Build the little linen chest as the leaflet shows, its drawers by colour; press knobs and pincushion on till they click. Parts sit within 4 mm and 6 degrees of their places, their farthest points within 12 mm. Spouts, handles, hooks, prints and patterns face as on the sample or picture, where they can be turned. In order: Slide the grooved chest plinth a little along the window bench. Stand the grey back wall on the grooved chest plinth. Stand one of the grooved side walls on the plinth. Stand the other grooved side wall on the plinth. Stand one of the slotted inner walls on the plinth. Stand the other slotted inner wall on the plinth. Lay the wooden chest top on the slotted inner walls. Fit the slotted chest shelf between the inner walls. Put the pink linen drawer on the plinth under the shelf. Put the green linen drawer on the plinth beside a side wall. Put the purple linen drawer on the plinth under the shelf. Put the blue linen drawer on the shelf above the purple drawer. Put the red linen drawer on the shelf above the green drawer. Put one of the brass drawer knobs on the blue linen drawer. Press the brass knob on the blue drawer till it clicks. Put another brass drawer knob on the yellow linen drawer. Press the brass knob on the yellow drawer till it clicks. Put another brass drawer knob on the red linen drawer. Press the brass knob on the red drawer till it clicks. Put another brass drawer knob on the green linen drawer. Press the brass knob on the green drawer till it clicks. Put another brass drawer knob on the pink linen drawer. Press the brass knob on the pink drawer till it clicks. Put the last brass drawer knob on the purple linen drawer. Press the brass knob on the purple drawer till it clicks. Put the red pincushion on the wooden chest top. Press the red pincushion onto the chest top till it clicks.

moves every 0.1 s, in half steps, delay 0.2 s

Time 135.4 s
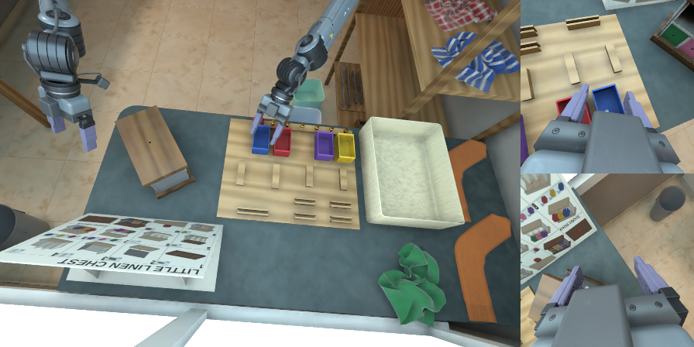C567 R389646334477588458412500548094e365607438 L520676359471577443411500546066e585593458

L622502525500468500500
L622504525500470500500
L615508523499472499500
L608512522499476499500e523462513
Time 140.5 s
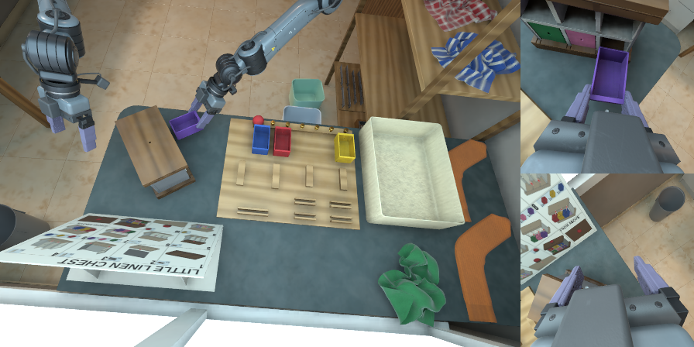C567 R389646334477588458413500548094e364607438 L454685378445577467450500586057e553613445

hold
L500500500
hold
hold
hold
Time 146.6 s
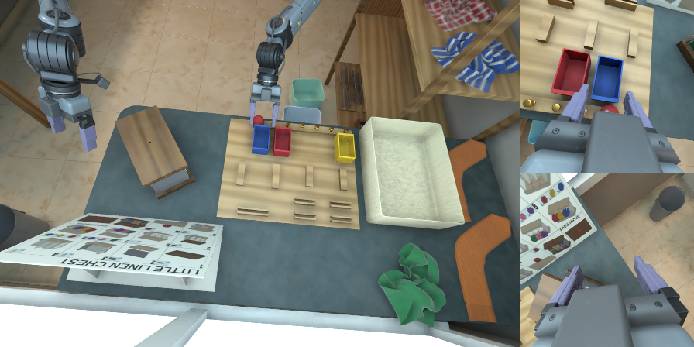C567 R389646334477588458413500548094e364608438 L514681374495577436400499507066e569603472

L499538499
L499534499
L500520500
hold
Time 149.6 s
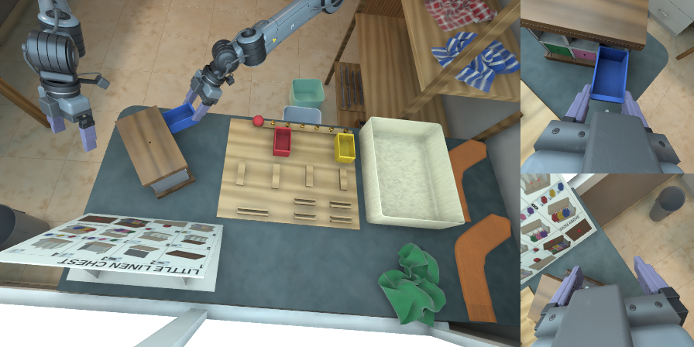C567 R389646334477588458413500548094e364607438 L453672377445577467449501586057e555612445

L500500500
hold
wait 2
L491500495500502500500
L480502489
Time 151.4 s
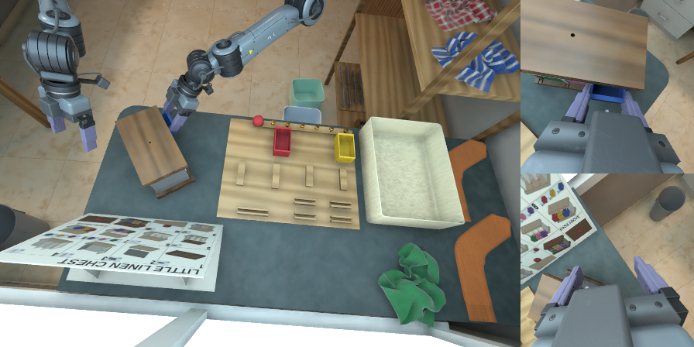C567 R389646334477588458413500548094e364607438 L437673367444577468450500587057e540616435

hold
L501500501
L512502508e517496502
L523504513
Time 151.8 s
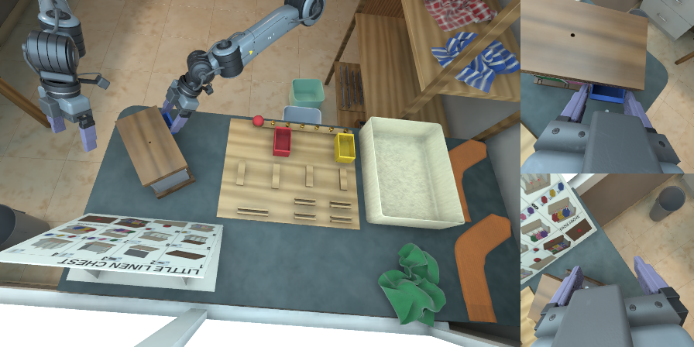C567 R389646334477588458413500548094e364607438 L437673368444577468450499586066e540616436

L530504515
L532506513499500501500
L525512499
L518514484
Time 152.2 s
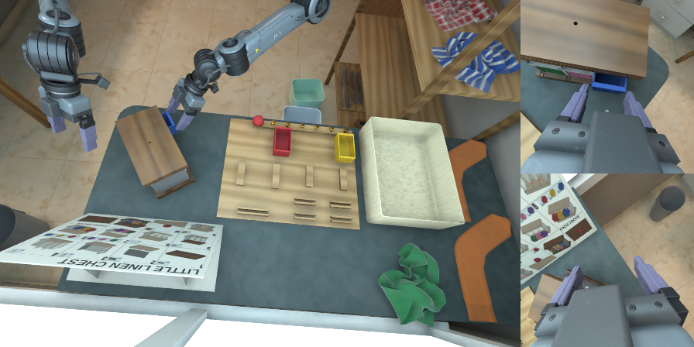C567 R389646334477588458413500548094e364607438 L443674370444576468450500586066e546614438

L505510474
L491506475
L477504478
L467500477
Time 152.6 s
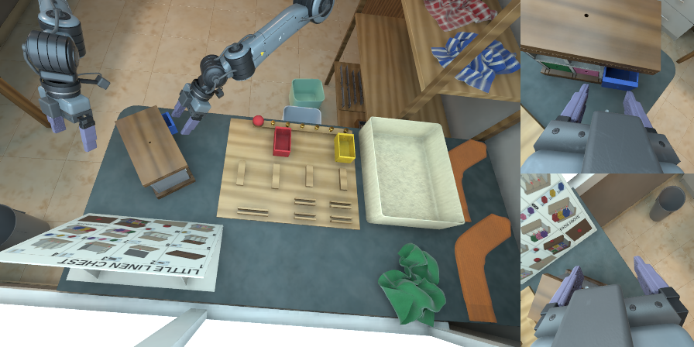C567 R389646334477588458413500548094e364607438 L444676365444576468450500586066e545614436

L465498478
L470500483
L481500491
L494500497
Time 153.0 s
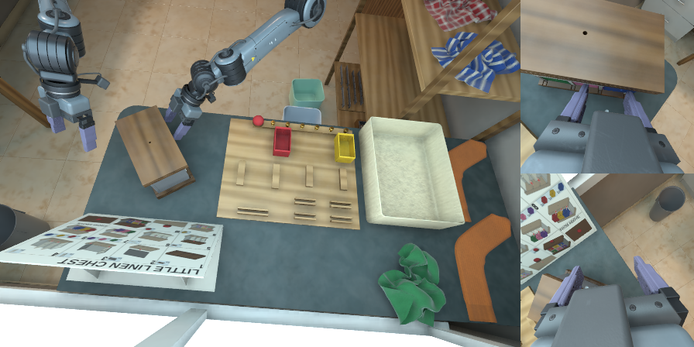C567 R389646334477588458413500548094e364607438 L437676361444576468450500586066e538615431

L513500507
L533500517500498500500
L563502524500492500500
L587502524500484500500
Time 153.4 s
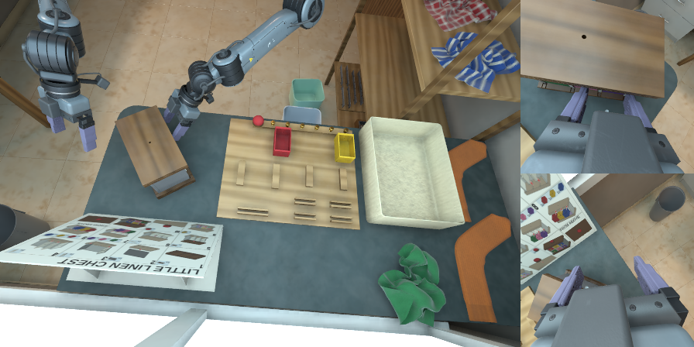C567 R389646334477588458413500548094e364607438 L441676363444576467449500586066e541615433

L605500522500474500500
L614500516500464500500
L619500511500460500500
L621500509500460500500e564472560
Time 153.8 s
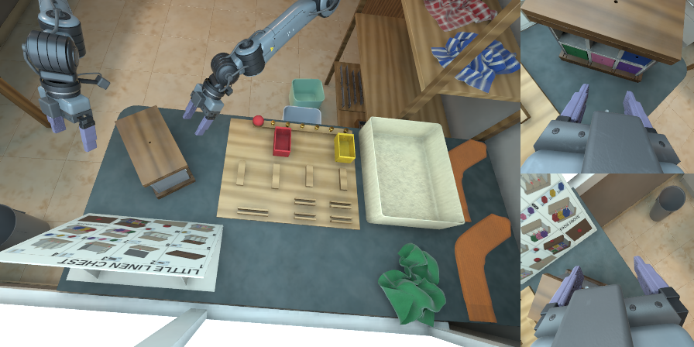C567 R389646334477588458412500548094e365607438 L465676368453576456431500572066e556612447

L623500506500458500500e560468556
L623500506500458500500
L623500506499458499500
L622502508499460499500
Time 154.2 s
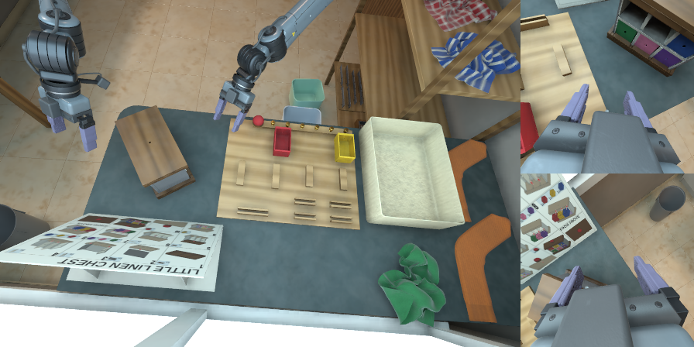C567 R389646334477588458412500548094e365607438 L492676370469576443412499547066e569605460

L622504508500460500500
L622504508500460500500
L613508508500464500500e532468525
L598514507500472500500
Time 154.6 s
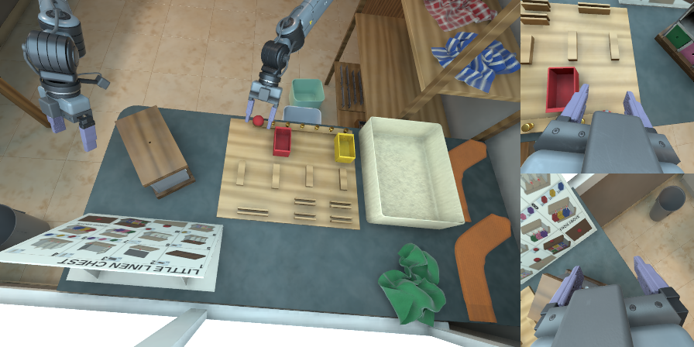C567 R389646334477588458412500548094e365607438 L516677371486576437402499522066e577598470

L569518505499482499500
L538520503
L514514502
hold
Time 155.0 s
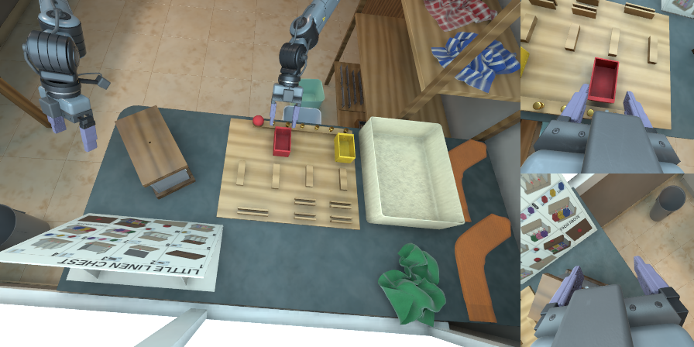C567 R389646334477588458413500548094e364608438 L533681373495576435400500508066e580594472

L500502500
hold
hold
hold
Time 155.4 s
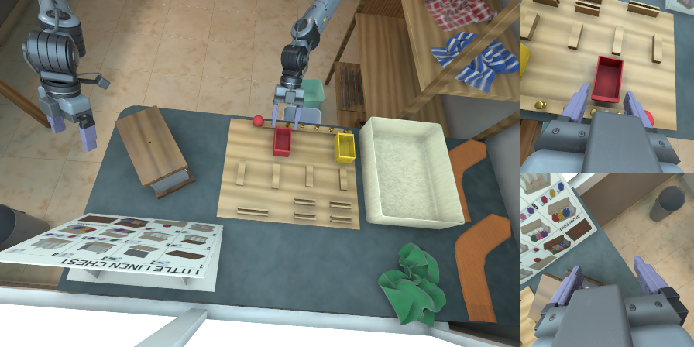C567 R389646334477588458413500548094e364608438 L533681373495576435400500508066e580594472

L499516499
L499534499503498500500
L497540497
L499534499
L500520500
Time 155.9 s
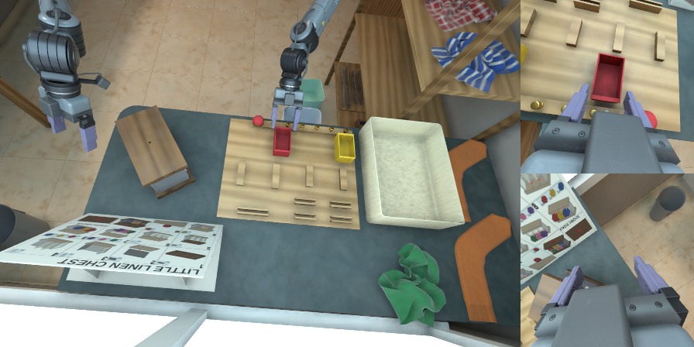C567 R389646334477588458413500548094e364607438 L533686372495577436400500507066e577597471

hold
hold
hold
L501500499500500500489
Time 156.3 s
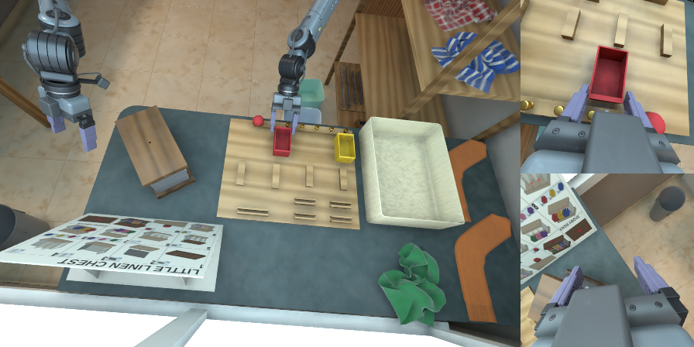C567 R389646334477588458413500548094e364607438 L532690372495577436400500507066e576598471

hold
L500500500
hold
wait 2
L500490500
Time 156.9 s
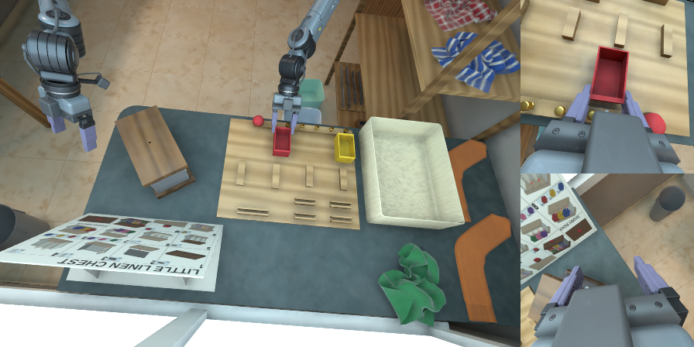C567 R389646334477588458413500548094e364607438 L533690372496577436400500507057e576598471

L500474500
L494458497500504500500
L480446492500510500500
L453448480500522500500
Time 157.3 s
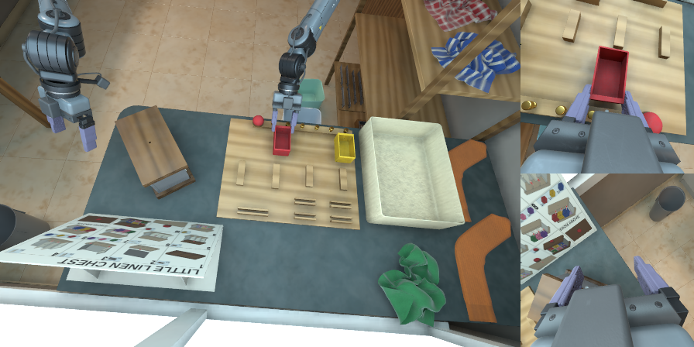C567 R389646334477588458413500548094e364608438 L532684372495577436400500508057e578596471

L418458467500540500500
L396468459500550500500e498516443
L390478459500554500500e488522431
L390484459500554500500e478528424
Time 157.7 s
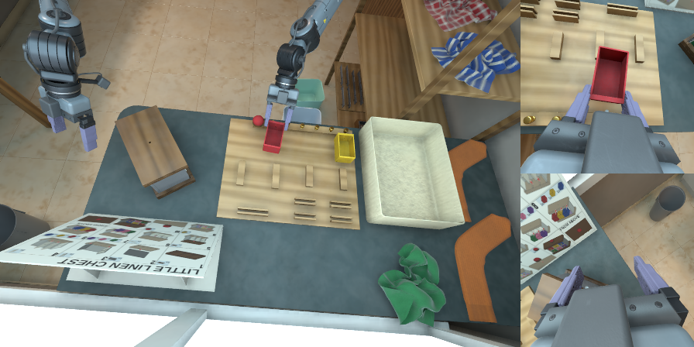C567 R389646334477588458413500548094e364607438 L519675367481577439404500529057e580597464

L388488461500554503500e468530415
L388490461501554501500
L390490459500554500500
L400494461500546500500
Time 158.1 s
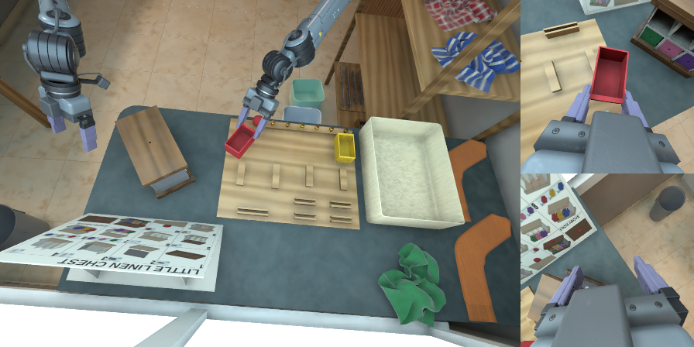C567 R389646334477588458413500548094e364607438 L491672357456577454428500569057e573603445

L415500464501534501500
L437504471501520501500
L460506479
L478506488
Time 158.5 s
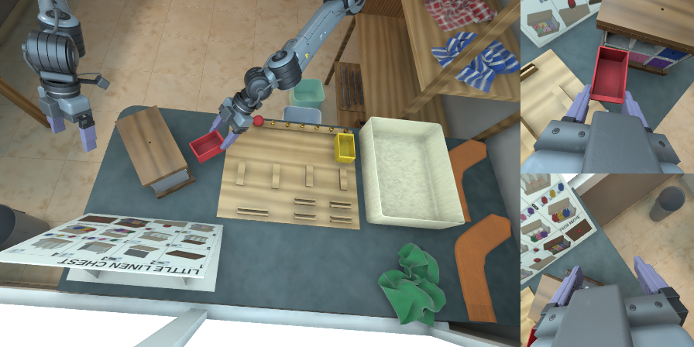C567 R389646334477588458413500548094e364607438 L474671349445577467448500585057e561606428

L491502495
L499502499
hold
hold
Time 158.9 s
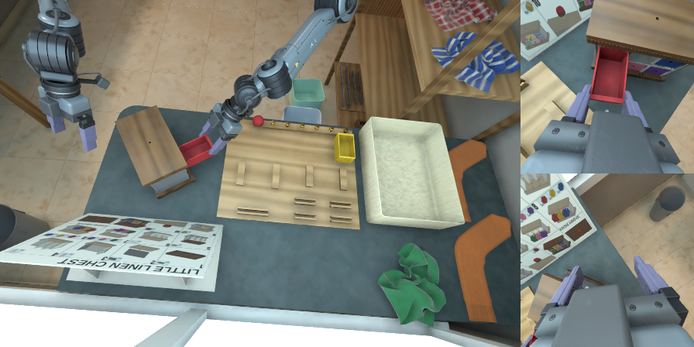C567 R389646334477588458413500548094e364607438 L470672347445577468449500586057e559607426

hold
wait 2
L490500493499502499500
L480502486
L470500483
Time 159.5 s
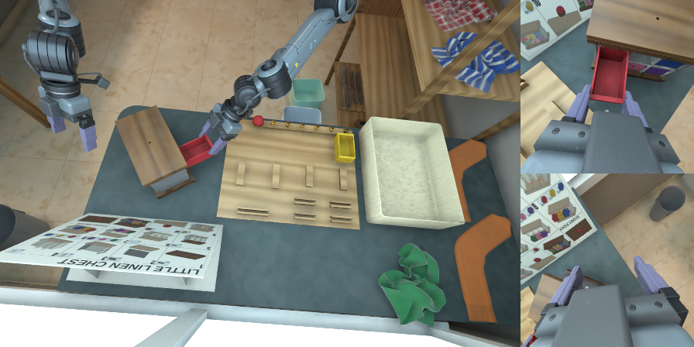C567 R389646334477588458413500548094e364607438 L469673347445577468449500586057e558607425

L464502480
L455500474
L451500470
L457500476
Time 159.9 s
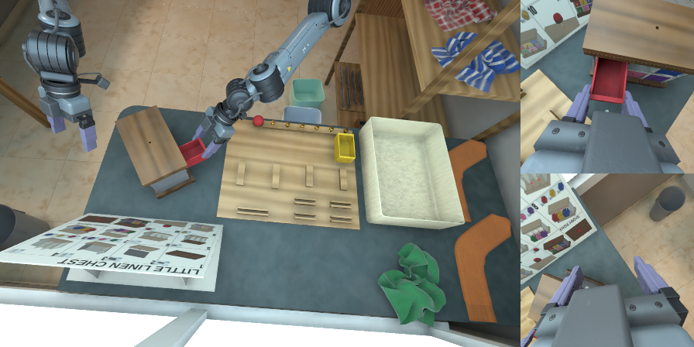C567 R389646334477588458413500548094e364607438 L461673342445577468450500586057e551608420

L470498483
L486500492
hold
hold
